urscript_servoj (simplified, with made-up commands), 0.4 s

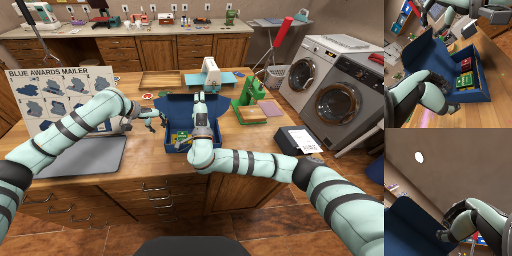R joints 56 28 -69 107 -28 -102 127, 537 -16 232, 98 5 -17, 18 -8 98, 30, tips 13 18 105, 18 60 105, 3 61 105. L joints 50 51 -37 99 97 -72 13, 523 137 109, 1 -13 -99, -60 79 -11, 30, tips 13 -19 105, 18 -62 106, 3 -61 105. Torso joints 290. Base. Head 0 42. Camera 118 2 539, 68 0 -73, 0 -100 0
right: servoj([0.9745, 0.4867, -1.2111, 1.8648, -0.4954, -1.7737, 2.2149])
right: rq_move(160)
right: set_thumb([0.013, 0.018, 0.105])
right: set_index([0.018, 0.060, 0.105])
right: set_middle([0.003, 0.061, 0.105])
left: servoj([0.8715, 0.8817, -0.6443, 1.7320, 1.6885, -1.2502, 0.2250])
left: rq_move(159)
left: set_thumb([0.013, -0.019, 0.105])
left: set_index([0.018, -0.062, 0.106])
left: set_middle([0.003, -0.061, 0.105])
set_torso([0.290])
set_base([0.000, 0.000, 0.0000])
set_head([0.0014, 0.7363])

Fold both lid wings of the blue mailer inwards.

right: servoj([0.8639, 0.6173, -1.0999, 2.0696, -0.3453, -1.7274, 2.3093])
right: set_middle([0.003, 0.062, 0.105])
left: servoj([0.8673, 0.9358, -0.6415, 1.8014, 1.5743, -1.2316, 0.5988])
left: rq_move(160)
left: set_thumb([0.013, -0.018, 0.105])
left: set_index([0.018, -0.061, 0.105])
left: set_middle([0.003, -0.060, 0.106])
set_torso([0.291])
set_base([0.000, 0.000, 0.0002])
set_head([0.0016, 0.7394])
